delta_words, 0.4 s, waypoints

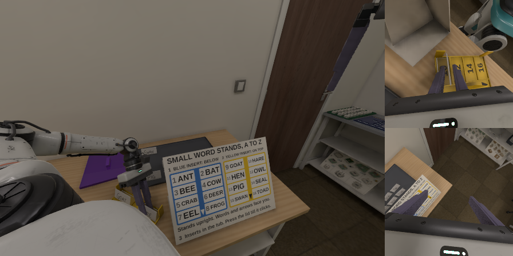R 348 66 259, 27 91 31, 75 0 -66, 128. L -179 552 323, 30 81 -51, -42 -37 -83, 24. Base. Camera 587, 0 50 87, 100 0 0

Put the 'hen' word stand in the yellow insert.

R right 0 L left 16 up 51 away 38 ccw 1 tipleft 1 B500500500
